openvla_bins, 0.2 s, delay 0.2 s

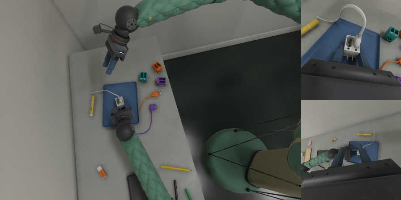R -178 -134 696, -47 72 50, -40 -69 60, 44. L -165 26 935, -24 -58 78, 95 -30 7, 40. Camera 907, -5 -34 -94

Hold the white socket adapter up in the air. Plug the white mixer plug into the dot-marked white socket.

128 128 128 128 128 128 101 128 128 128 128 128 128 68
